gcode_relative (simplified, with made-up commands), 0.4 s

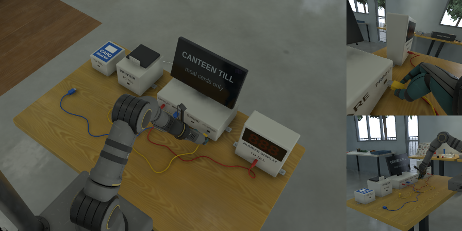R 572 -39 797, 58 -3 -81, -5 -100 0, 7, tips 14 24 105, 13 50 106, 6 38 54. Base. Camera -124 -334 1913, 51 32 -80, 58 -82 4

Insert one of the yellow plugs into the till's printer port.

G91 G1 X7.5 Y-0.1 Z-0.2 A-0.1 B0.0 C-1.0 S0.0
